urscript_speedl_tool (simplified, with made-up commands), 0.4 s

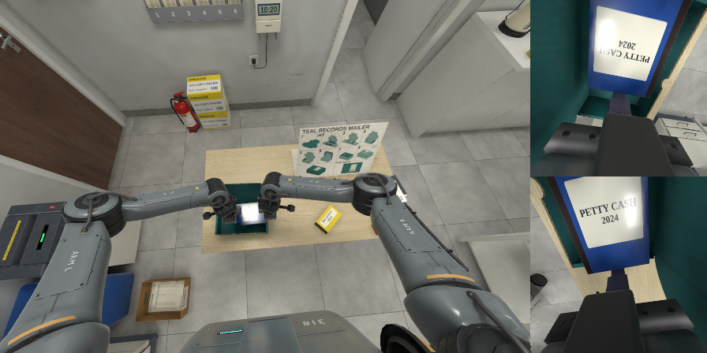R 20 836 143, 2 100 0, -9 0 100, 0. L -147 837 128, -1 100 0, 9 0 -100, 0. Base. Camera 1746, 0 93 36, 100 0 0

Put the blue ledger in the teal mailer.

right: speedl(in_tool([0.097, -0.002, 0.135, 0.00, 0.01, 0.10]), a=5)
right: rq_move(252)
left: speedl(in_tool([-0.097, -0.015, 0.136, 0.00, 0.00, 0.12]), a=5)
left: rq_move(255)
set_base([0.000, 0.000, 0.000])
